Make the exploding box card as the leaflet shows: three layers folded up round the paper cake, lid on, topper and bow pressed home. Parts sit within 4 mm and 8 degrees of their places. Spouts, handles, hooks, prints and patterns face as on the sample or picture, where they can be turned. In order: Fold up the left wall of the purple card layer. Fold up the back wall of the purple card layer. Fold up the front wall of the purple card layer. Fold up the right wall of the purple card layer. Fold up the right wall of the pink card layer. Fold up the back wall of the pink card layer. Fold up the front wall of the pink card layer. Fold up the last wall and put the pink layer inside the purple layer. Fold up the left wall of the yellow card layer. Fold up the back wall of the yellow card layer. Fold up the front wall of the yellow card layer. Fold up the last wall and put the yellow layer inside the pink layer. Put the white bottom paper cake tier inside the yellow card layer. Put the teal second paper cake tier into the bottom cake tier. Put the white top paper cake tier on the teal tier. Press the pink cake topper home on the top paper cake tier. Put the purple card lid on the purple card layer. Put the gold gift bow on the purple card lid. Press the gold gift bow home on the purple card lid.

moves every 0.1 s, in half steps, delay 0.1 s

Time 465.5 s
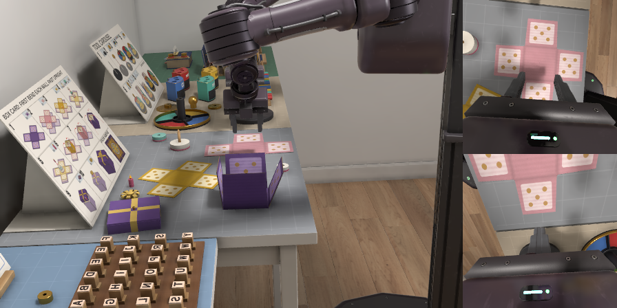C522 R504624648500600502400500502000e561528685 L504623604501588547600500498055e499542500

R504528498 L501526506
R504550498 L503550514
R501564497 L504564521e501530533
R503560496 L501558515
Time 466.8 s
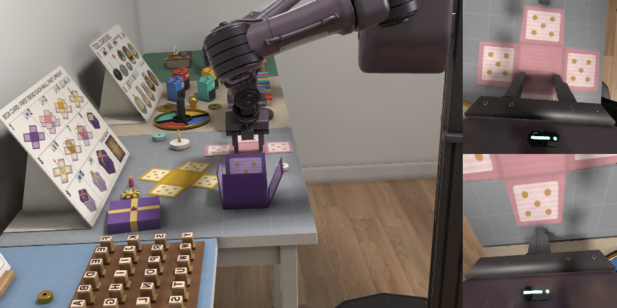C522 R504640648500600503400500502000e557536683 L504639609501588547600500498055e500550506

R501500479
R501500484
R501500484
R502498504500500500500 L500498500
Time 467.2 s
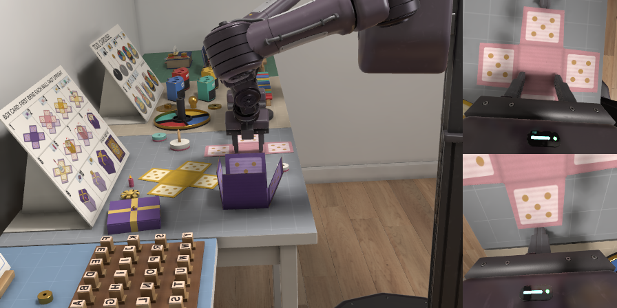C522 R504640646500600503400500502000e556536682 L504639608501588547600500498055e500550506

hold
hold
hold
hold
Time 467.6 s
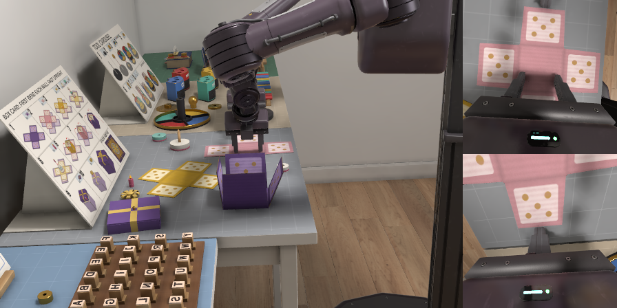C522 R504640646501600503400500502000e557536682 L504639608501589547600500498055e500550506

R502500499 L503502496
R501500497 L503504496
R499500494 L503506496
R500500491 L502508495500498500500
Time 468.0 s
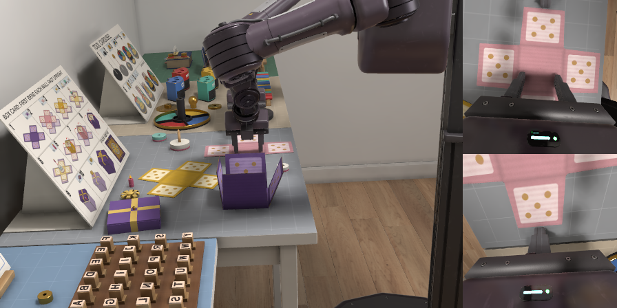C522 R504640646500600503400500502000e557536682 L504639608501588547600500498055e500550506

R501500488
R501498488 L501508497500500500500
R501498488498498501500
R501496488498498501500 L502508499
